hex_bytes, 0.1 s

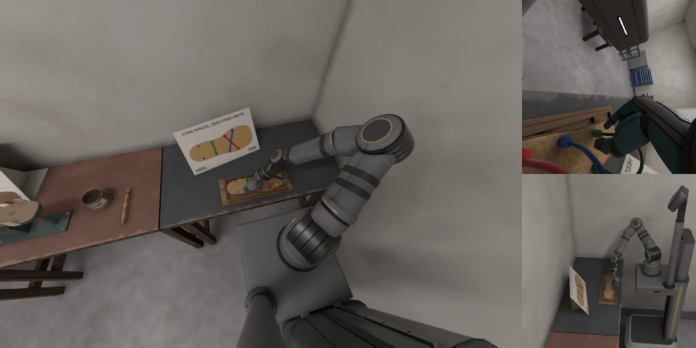R -50 683 338, -31 90 31, -71 0 -70, 10, tips 12 23 105, 13 55 105, 5 36 62. Base. Camera 741, 0 86 51, 100 0 0

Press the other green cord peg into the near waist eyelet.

800800800800800800E09800800800800800800800800800800800800
